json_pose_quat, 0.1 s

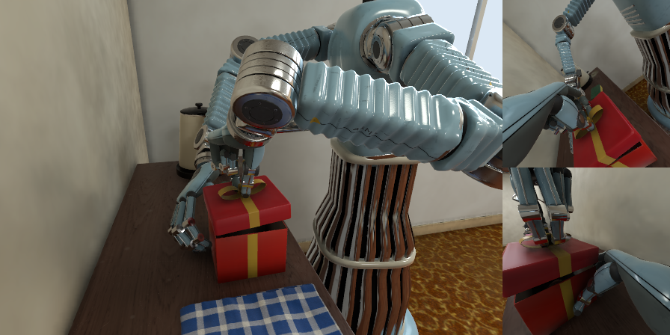R 428 323 784, -57 35 -74, 52 85 0, 73, tips 16 44 128, 25 133 128, 6 133 127, -11 134 122, -27 137 106. L 374 349 898, 3 1 -100, -27 96 0, 10, tips 16 -73 126, 26 -99 127, 7 -99 127, -10 -65 57, -22 -63 51. Camera 360 820 1112, 0 -93 -36, -100 0 0
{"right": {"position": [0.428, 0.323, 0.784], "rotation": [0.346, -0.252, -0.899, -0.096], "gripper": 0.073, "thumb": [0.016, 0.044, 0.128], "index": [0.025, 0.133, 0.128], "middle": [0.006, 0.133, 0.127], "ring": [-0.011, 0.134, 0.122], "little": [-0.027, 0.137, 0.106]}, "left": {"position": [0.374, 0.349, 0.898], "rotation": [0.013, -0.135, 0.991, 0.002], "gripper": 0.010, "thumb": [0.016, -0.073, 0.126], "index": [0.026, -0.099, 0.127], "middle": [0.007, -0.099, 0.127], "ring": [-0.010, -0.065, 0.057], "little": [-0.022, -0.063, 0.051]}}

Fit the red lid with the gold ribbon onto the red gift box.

{"right": {"thumb": [0.017, 0.043, 0.128], "index": [0.025, 0.133, 0.127]}, "left": {"position": [0.374, 0.350, 0.896], "rotation": [0.023, -0.130, 0.991, 0.003], "gripper": 0.000, "thumb": [0.017, -0.081, 0.123], "index": [0.025, -0.095, 0.126], "middle": [0.006, -0.095, 0.126], "little": [-0.021, -0.062, 0.051]}}
